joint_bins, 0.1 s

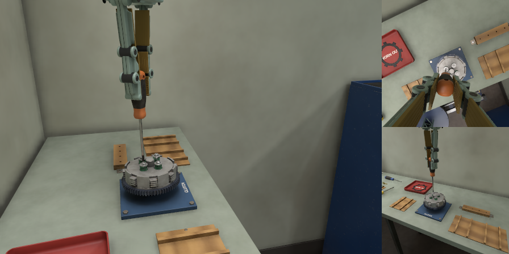R joints -1 32 99 0 49 -7, 801 11 275, 0 0 -100, 13 -99 0, 31. Torso joints 153. Base. Camera 429 524 395, 42 -85 -32, -90 -44 0

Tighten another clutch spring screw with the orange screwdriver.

128 128 128 128 128 96 31 128 128 128 128
